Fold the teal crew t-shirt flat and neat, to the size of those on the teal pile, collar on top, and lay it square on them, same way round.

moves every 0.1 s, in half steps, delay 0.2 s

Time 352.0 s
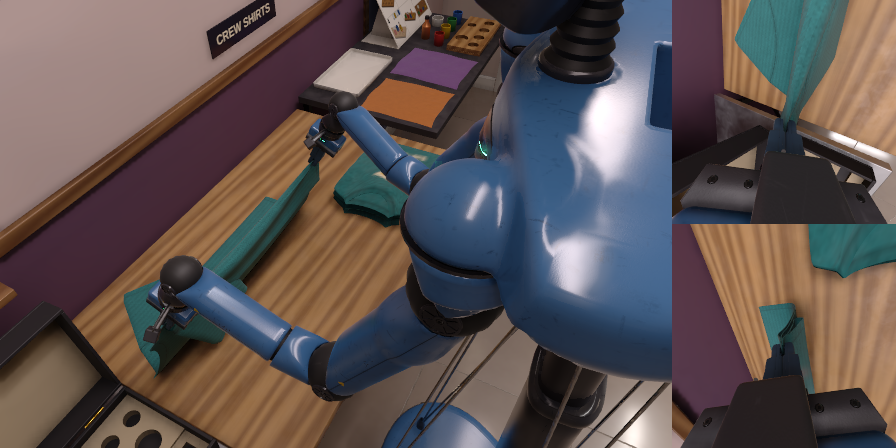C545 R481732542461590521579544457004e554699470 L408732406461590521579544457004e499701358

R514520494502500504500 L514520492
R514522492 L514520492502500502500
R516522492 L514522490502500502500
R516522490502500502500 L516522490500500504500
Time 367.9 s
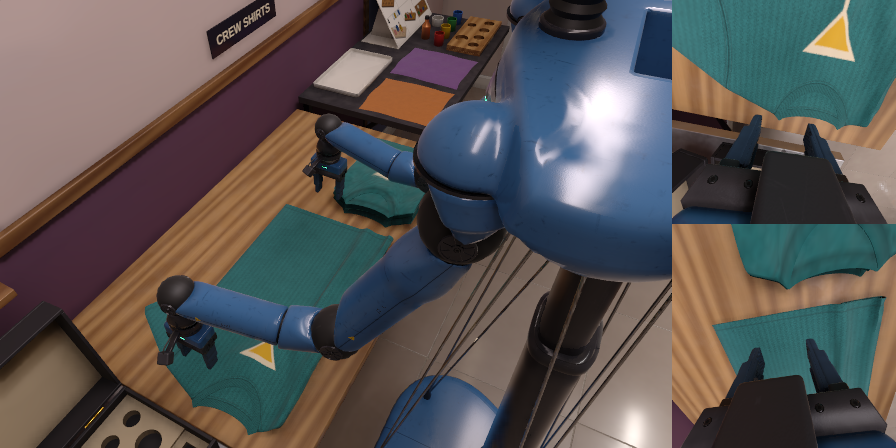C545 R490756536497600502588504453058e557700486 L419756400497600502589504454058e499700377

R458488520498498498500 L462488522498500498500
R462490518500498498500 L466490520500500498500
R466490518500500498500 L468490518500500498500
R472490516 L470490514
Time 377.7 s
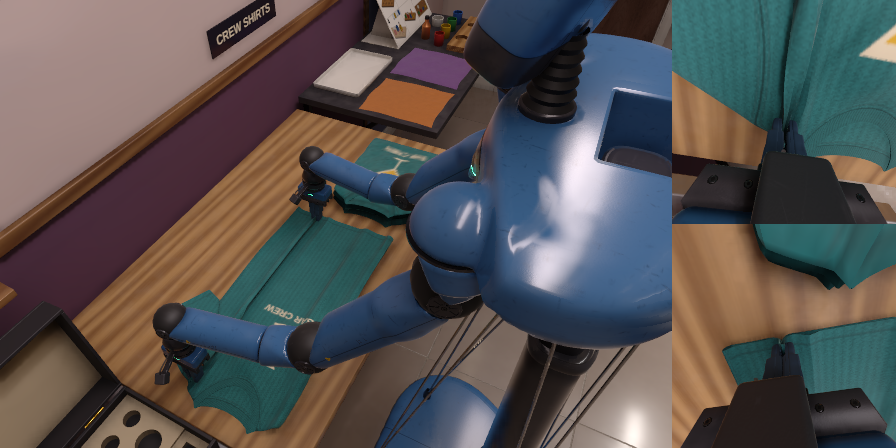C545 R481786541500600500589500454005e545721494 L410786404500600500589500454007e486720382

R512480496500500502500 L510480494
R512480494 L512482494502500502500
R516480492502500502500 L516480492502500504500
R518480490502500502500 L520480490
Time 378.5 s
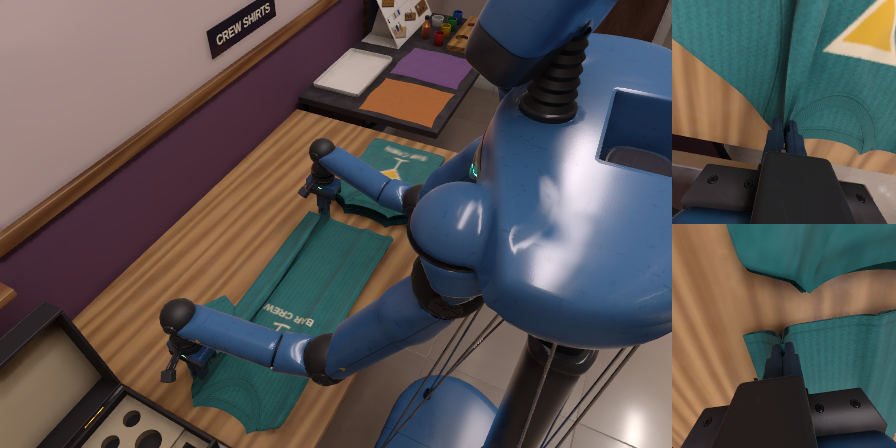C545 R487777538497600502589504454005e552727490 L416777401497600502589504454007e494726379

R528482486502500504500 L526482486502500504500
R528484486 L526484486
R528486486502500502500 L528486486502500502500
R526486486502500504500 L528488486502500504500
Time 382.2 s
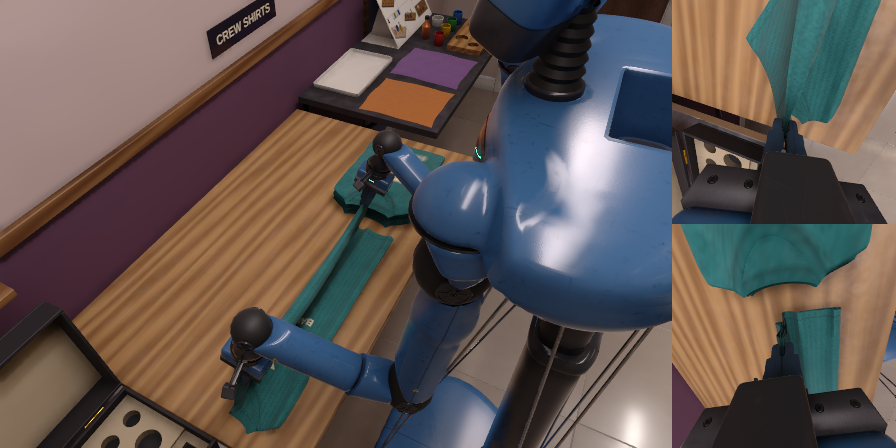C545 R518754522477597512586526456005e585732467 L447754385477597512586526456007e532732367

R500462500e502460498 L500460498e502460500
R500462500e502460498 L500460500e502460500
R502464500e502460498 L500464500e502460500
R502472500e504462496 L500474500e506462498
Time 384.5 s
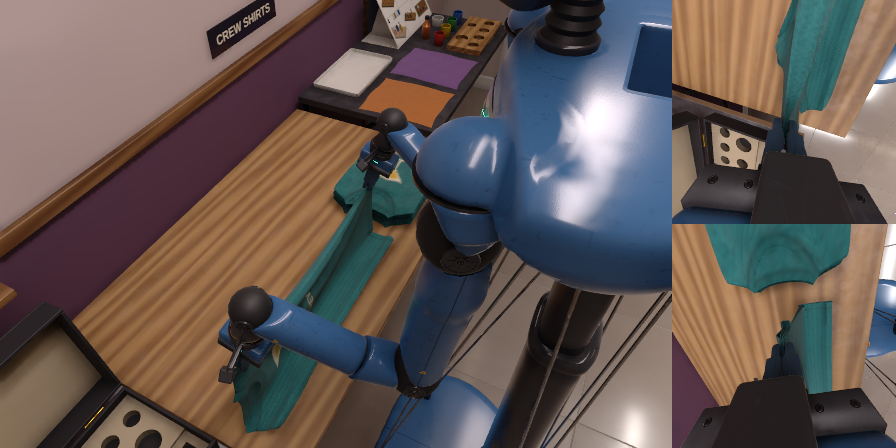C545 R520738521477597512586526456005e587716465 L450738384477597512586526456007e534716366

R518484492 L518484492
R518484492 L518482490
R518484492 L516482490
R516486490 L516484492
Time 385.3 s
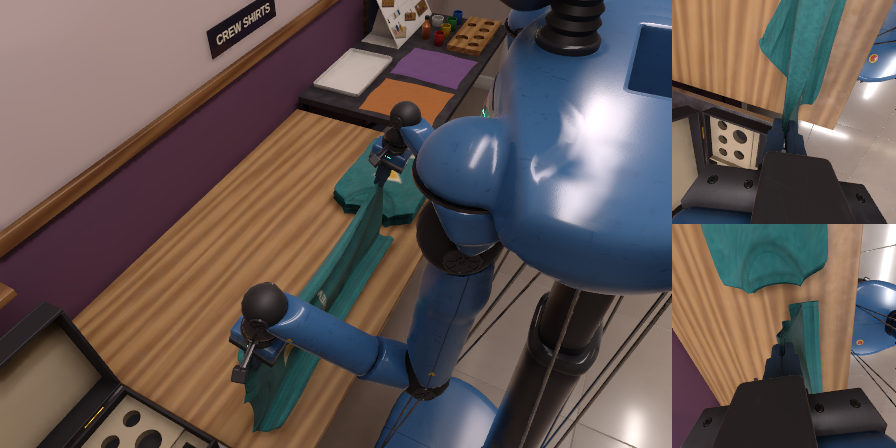C545 R528731517477597512586526456005e590716462 L457731380477597512586526456007e538716366

hold
R500498500 L500498500
hold
hold
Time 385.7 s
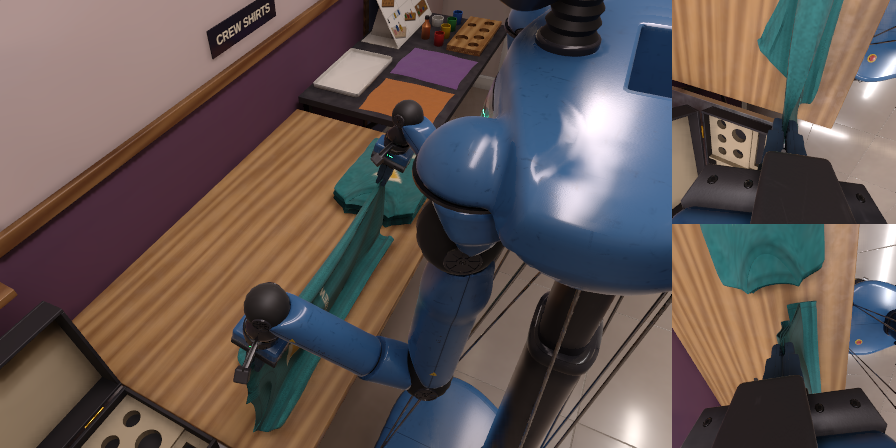C545 R528731517477597512586526456005e590716462 L458731380477597512586526456007e539716366

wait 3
L500500500
hold
R500502500
R500506500 L500506500
R500510500 L500512500
R500514500500500498500 L500514500
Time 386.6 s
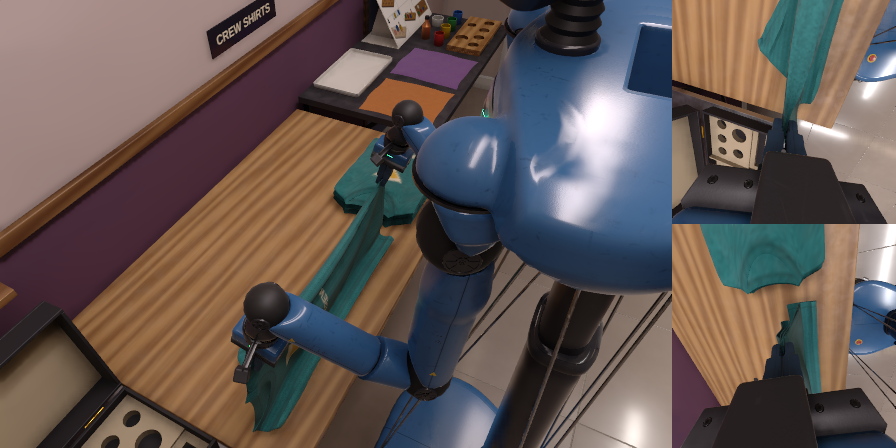C545 R528731517477597512586526455005e590716462 L457731380477597512586526456007e538716366

R500516500 L498514500
R498514502 L496514502498500498500
R496514502500500498500 L496514502
R494514504498500498500 L494512502500500498500
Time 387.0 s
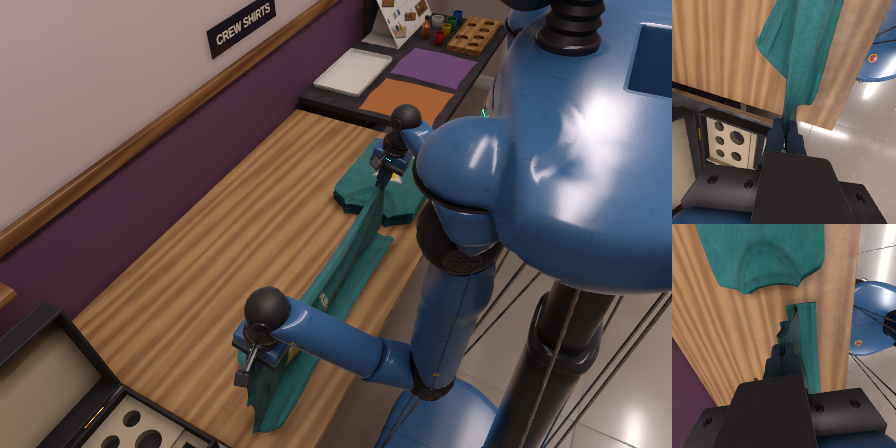C545 R528734517478597512586525455005e591716461 L457734380478597512586525456007e540716365

R492512504498500498500 L492512504500500498500
R490510506 L490512506498500498500
R488512506498500496500 L488512506498500496500
R484512508 L486510506498500496500
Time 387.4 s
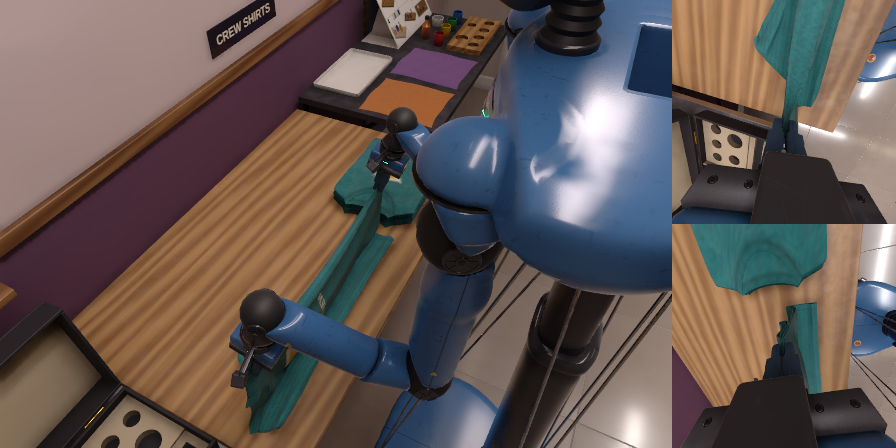C545 R527737518480597511586523455005e590716462 L456737381479597511586523455007e539716366

R482512510498500496500 L484512508498500496500
R484512510 L482512510
R484512508500500498500 L482514508498500498500
R484514508498500496500 L484514508498500498500
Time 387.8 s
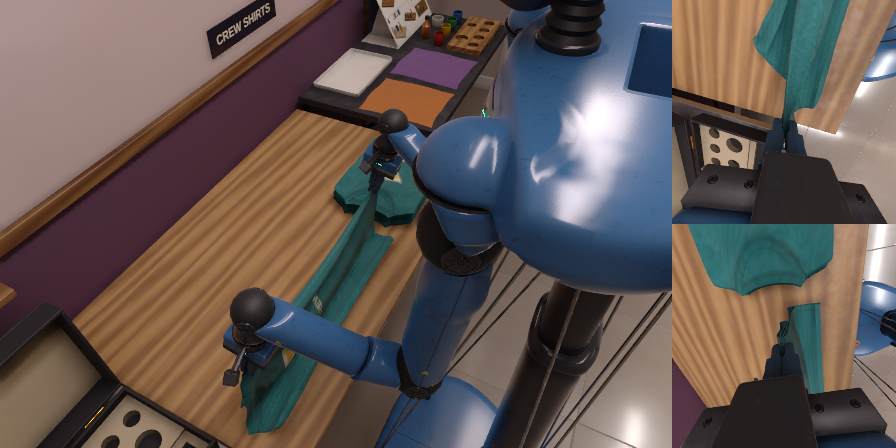C545 R523740519483598509587520455005e587716465 L452740383483598509587520455007e535716366

R484514508 L484514508498500498500
R484514508500500498500 L484516508498500496500
R484516508500500498500 L484516508
R482516510498500496500 L482516508498500498500
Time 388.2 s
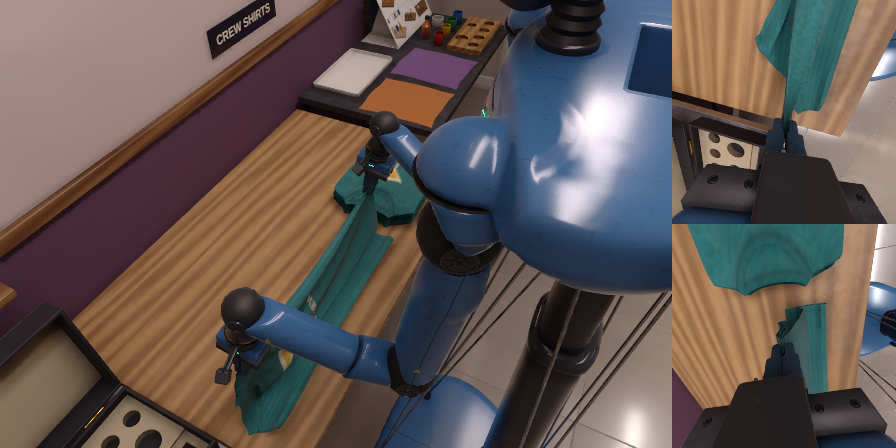C545 R519743521485599508587517455005e584715467 L449744384485599508587517455007e531715367

R482516510 L482516508498500496500
R484518508498500498500 L484516510
R484516508498500498500 L484516510498500498500
R484516508498500498500 L484516508498500498500
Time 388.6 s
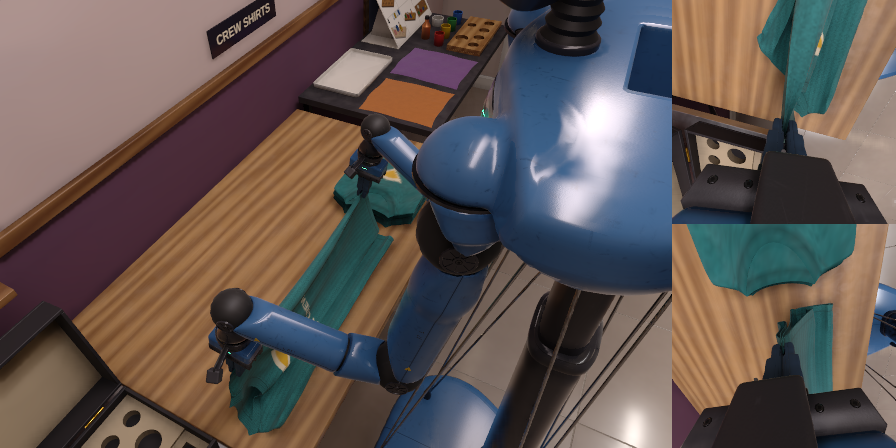C545 R515747523487599507588515454005e581715470 L444747386487599507588514454007e527715368

R484516510500500496500 L484516508500500498500
R484516510500500496500 L484516508500500496500
R484516508498500498500 L484516508498500496500
R484516508498500498500 L484516508
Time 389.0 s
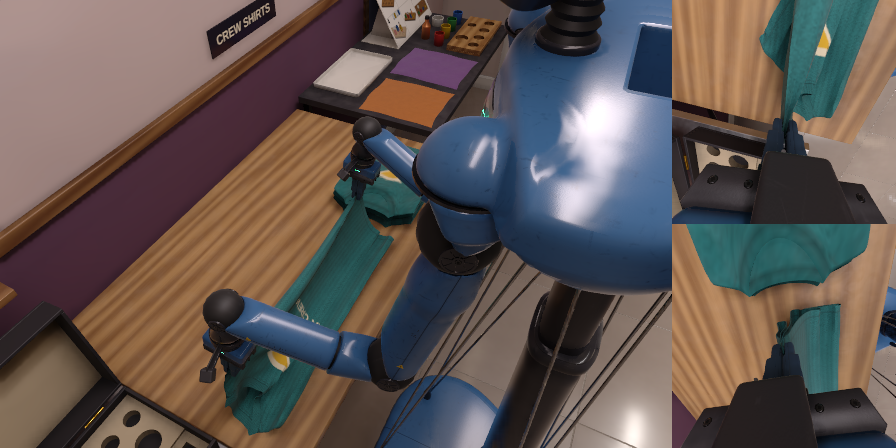C545 R512751525490599506588512454005e577714472 L441751388489599506588512454007e523714369

R484516508 L484516508498500498500
R486516508500500498500 L484514508
R486514508500500498500 L486514506
R486514508498500498500 L488516506500500498500
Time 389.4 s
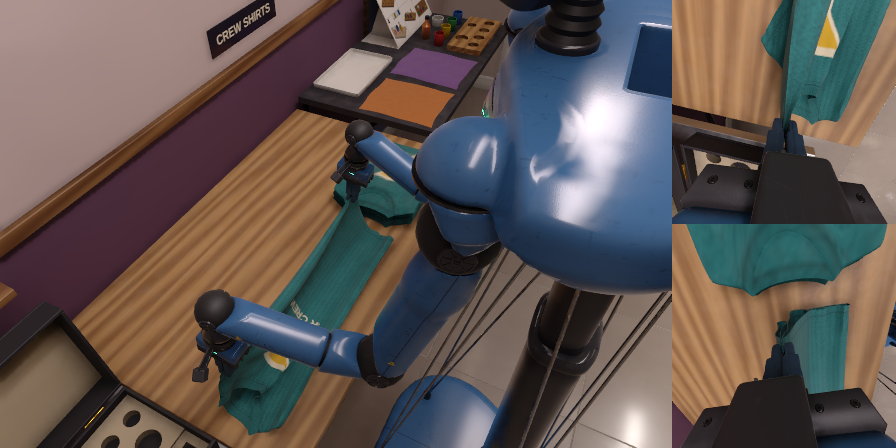C545 R508755527492600504588510454005e574713475 L437755390492600504588509454007e519713370

R488514506 L486514506498500498500
R488512506500500498500 L486512506498500498500
R488512506500500498500 L488512506
R488512506 L490512506500500498500
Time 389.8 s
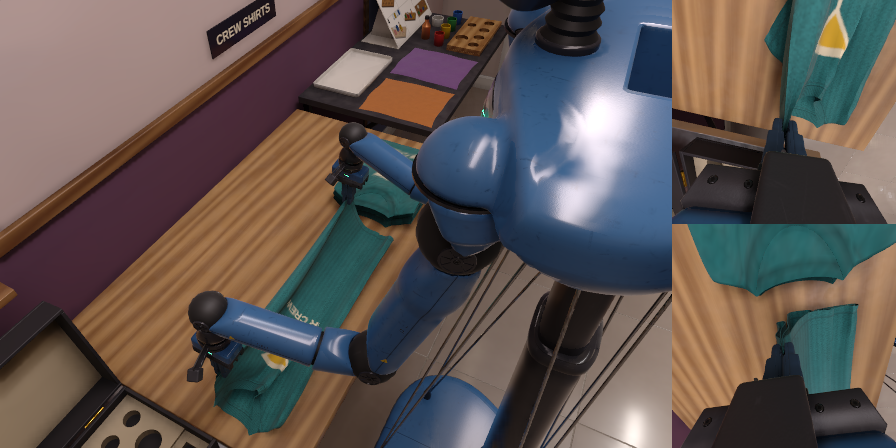C545 R505759529493600503589508454005e571712477 L434759392493600503588508454007e515712371

R490512506500500498500 L490512504
R492510506 L490510504
R492508504498500500500 L490508504498500500500
R492508504498500500500 L492508504
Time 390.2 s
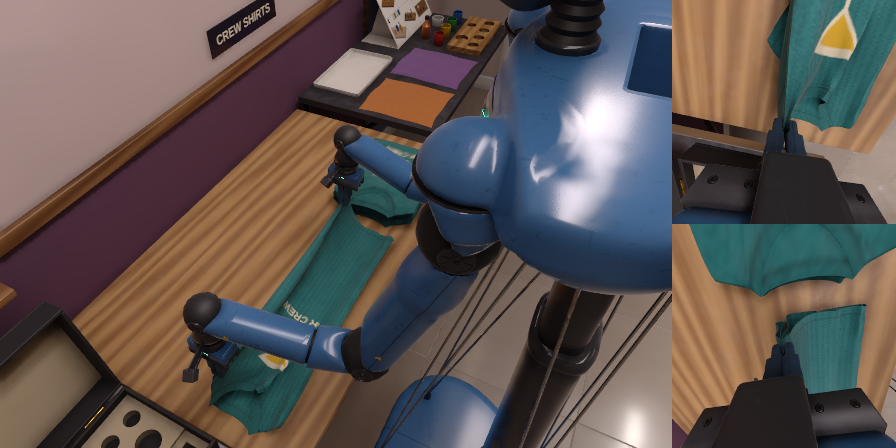C545 R502762530495600503589506454005e568711479 L432762393495600503589506454007e512711372

R494508504 L494508504500500498500
R496504502
hold
hold
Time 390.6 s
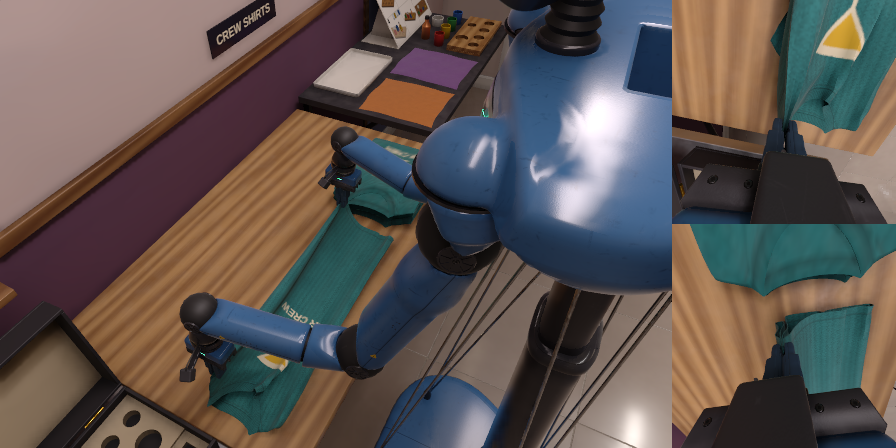C545 R501764531495600502589505454005e567710480 L430763394496600503589505454007e510710373

hold
hold
R502498500500500498500
L500498500
Re498512500 Le498512500
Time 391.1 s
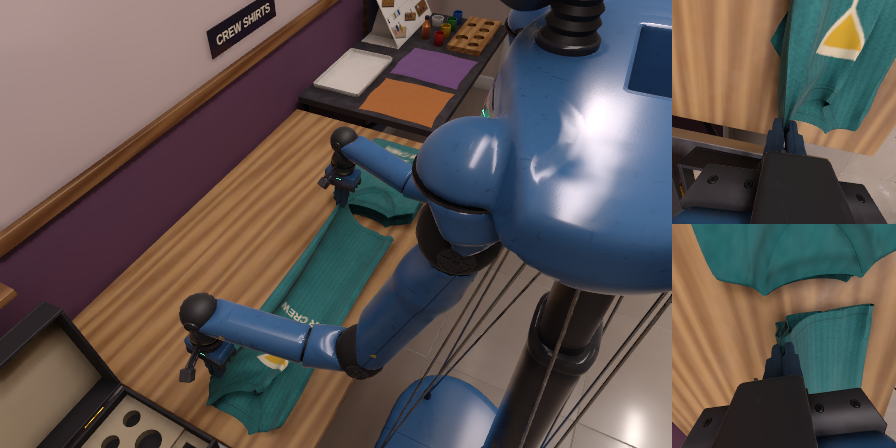C545 R501763531495600502589506454005e566710480 L430763394495600503589505454007e510710373

Re498522500 Le498522500
Re498528502 Le496526502
Re496528502 Le496528502
R500498500e496534504 Le494532502
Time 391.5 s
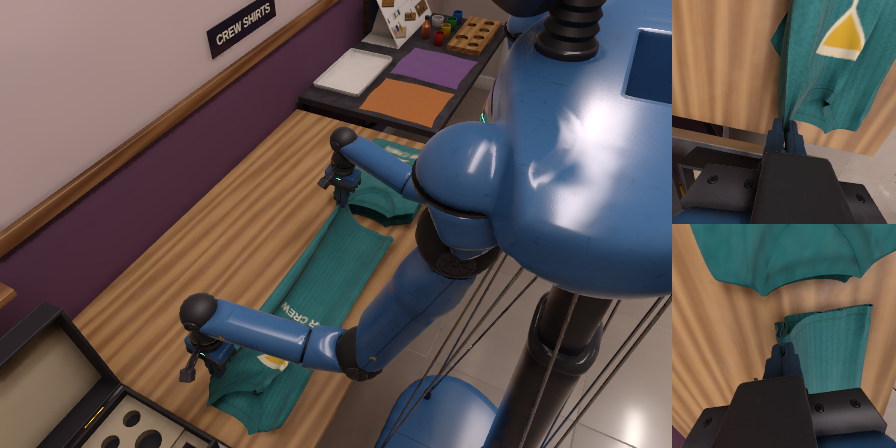C545 R501764531496600502589505454005e566713481 L430763394495600503589505454007e510712373

Re494536504 Le492536502
Re494536506 Le492536502
Re494536506 Le490536502
Re492534506 Le490534502
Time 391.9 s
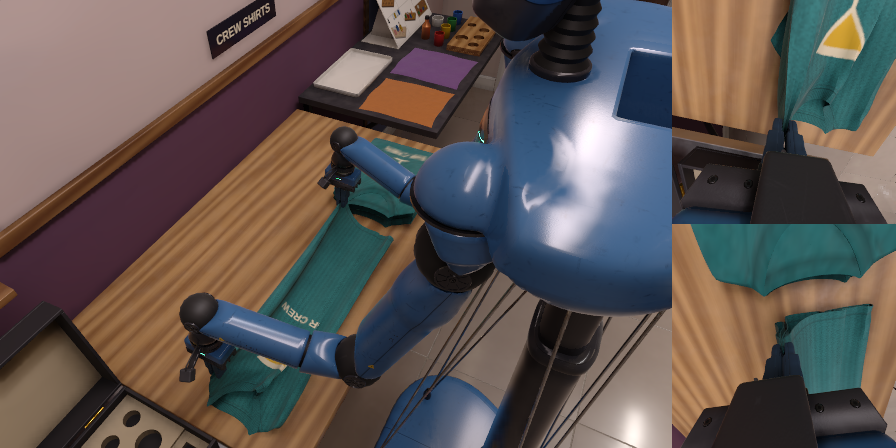C545 R501763531496600502589505454005e565720481 L430763394495600503589506454007e509720373

Re494532506 Le490532502
R500500500e494528506 Le490526502
Re494522504 Le492522502
R500500500e496516504 L500500500e494516502
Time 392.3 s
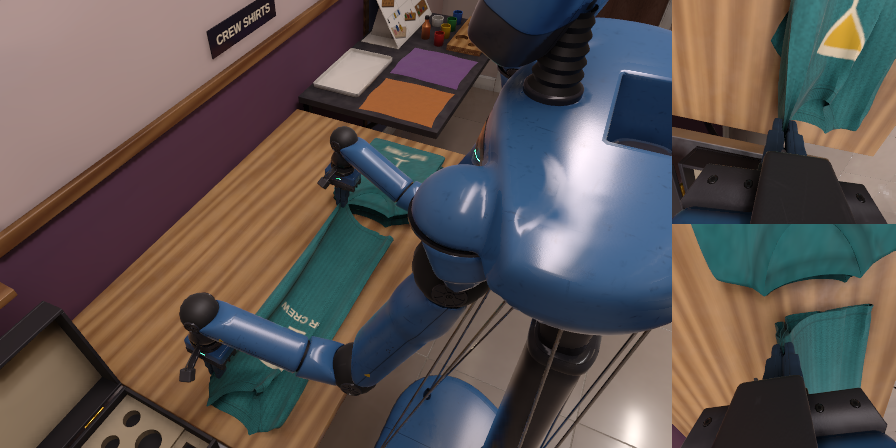C545 R501763531496600503589505454005e564728482 L430763394495600503589505454007e507727374

Re498510502 Le496510502
hold
hold
hold
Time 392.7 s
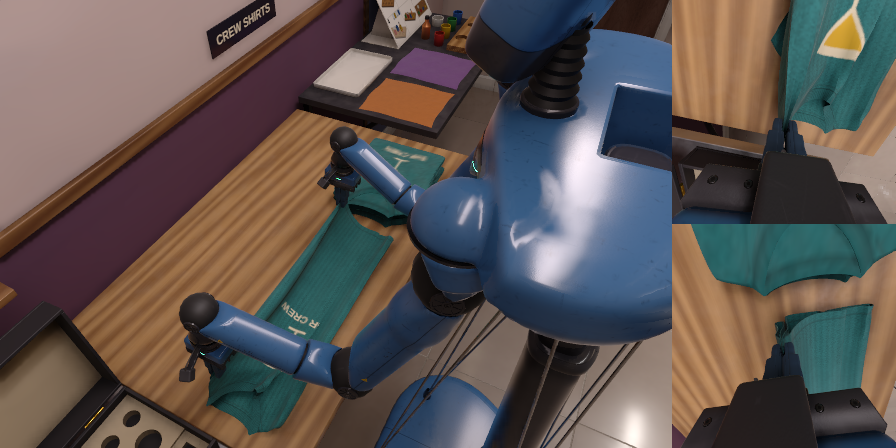C545 R501763531496600502589505454005e563731483 L430763394495600503589505454007e506731374

hold
R500506500 L500506500
R498510502 L498512500
R498512502 L496514500498500498500
R496514504500500498500 L496512502
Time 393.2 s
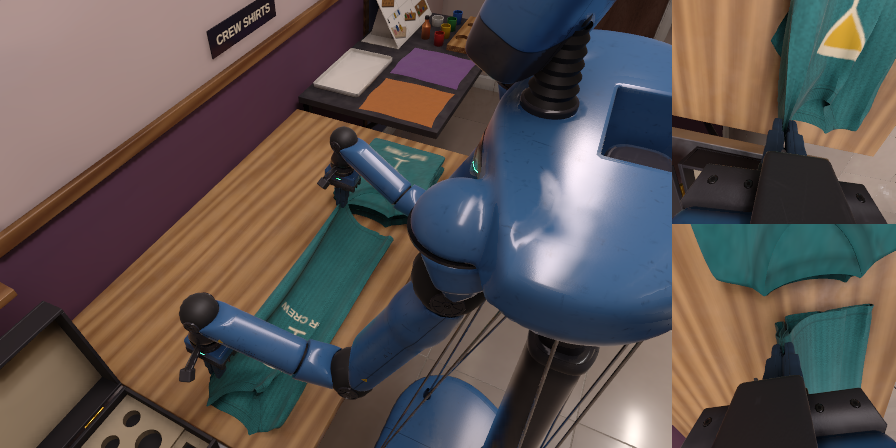C545 R501764531496600502589505454005e563731483 L430764394495600503589505454007e506731374

R494514504 L494512504
R494512504498500498500 L492514502500500498500
R492512504 L492512502
R490512504 L490510504498500498500
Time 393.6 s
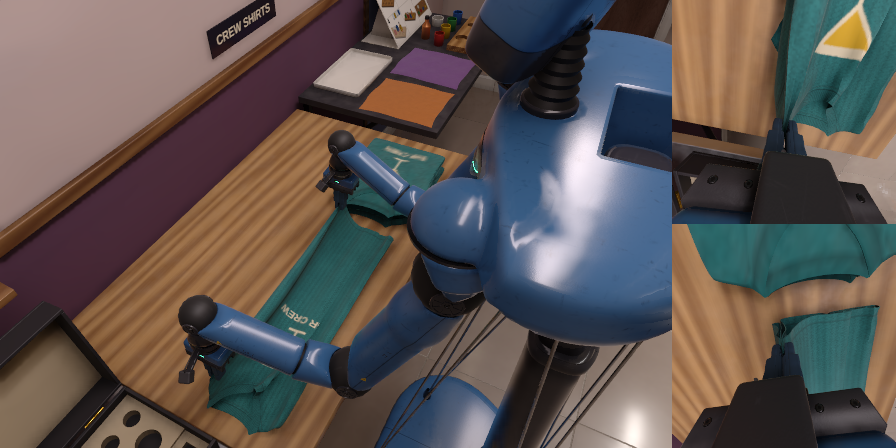C545 R500767532497600502589504454005e562731484 L429767395496600502589504454007e505731375

R488512506500500498500 L488512506498500498500
R488510508498500496500 L488512508498500498500
R486510508 L486510508498500498500
R484510508498500498500 L482510508498500498500
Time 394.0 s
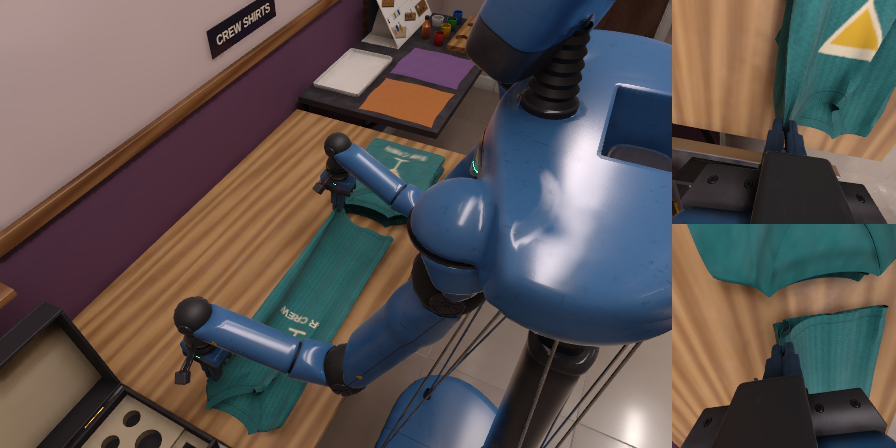C545 R497770533498600501589502454005e560730485 L426770396498600501589502454007e503730375

R482510510498500496500 L482510510498500496500
R480510510 L482510510
R480510510500500498500 L482510508500500498500
R482512510500500498500 L482510508498500496500
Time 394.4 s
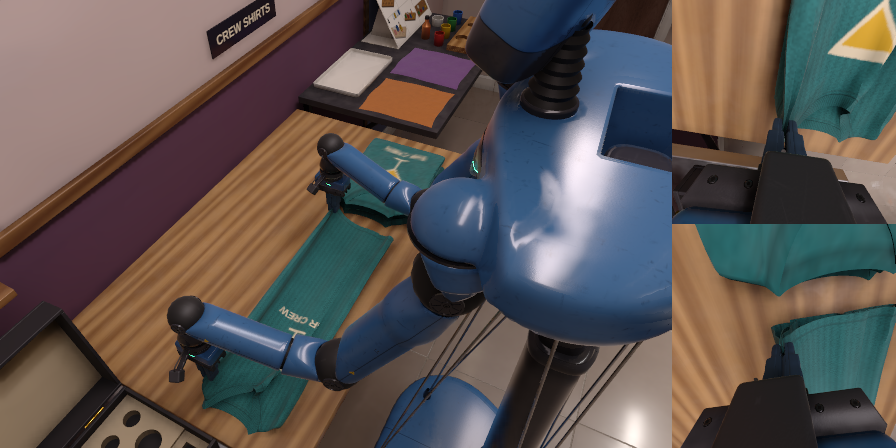C545 R494772535501600499589499454005e556727488 L423772398501600499589499454007e498727377

R484512508498500496500 L482512510
R484512508 L482512510498500498500
R482512510498500498500 L482514508498500498500
R482514510 L482512508498500498500
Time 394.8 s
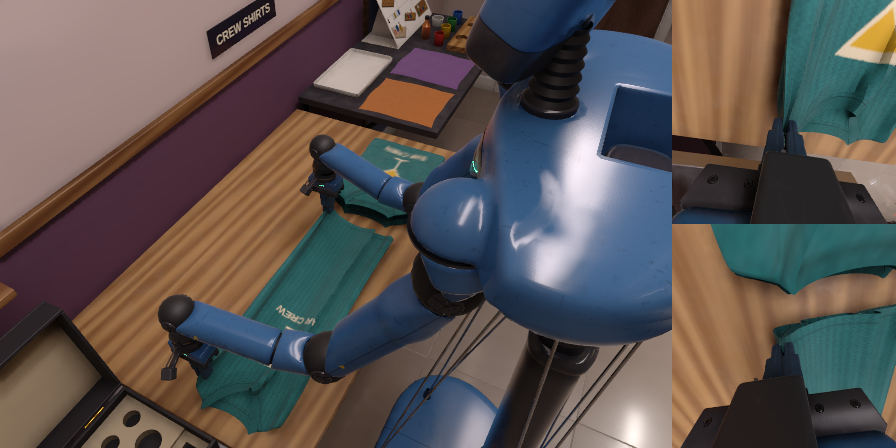C545 R490775537504600498589496454005e552724491 L419775400503600498589496454007e493724379

R484514508500500498500 L484512508500500498500
R484512508500500496500 L486514508500500498500
R486512508 L486514506498500498500
R486512508498500498500 L486512506498500498500
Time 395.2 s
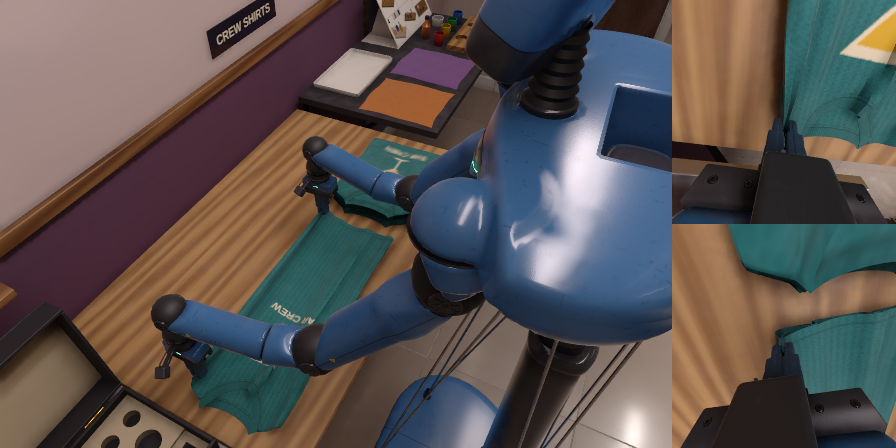C545 R486779539505600497589494454005e547721493 L415778402505600497589494454007e488720381

R488512506498500498500 L486510506498500498500
R490510506500500498500 L488512506498500498500
R490510506500500498500 L490510506500500498500
R492510504498500498500 L492510504500500498500
